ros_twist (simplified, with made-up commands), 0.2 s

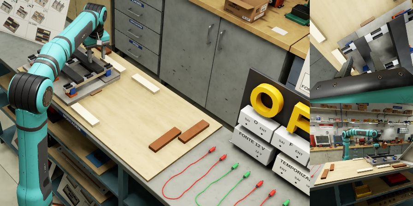R 603 375 991, 0 1 -100, -98 19 0, 52. Camera -250 -962 2119, 51 55 -66, 77 -64 5

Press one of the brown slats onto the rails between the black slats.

twist: {linear: {x: 0.052, y: -0.237, z: -0.002}, angular: {x: 0.01, y: 0.00, z: -0.54}}
gripper: {position: 0.052}
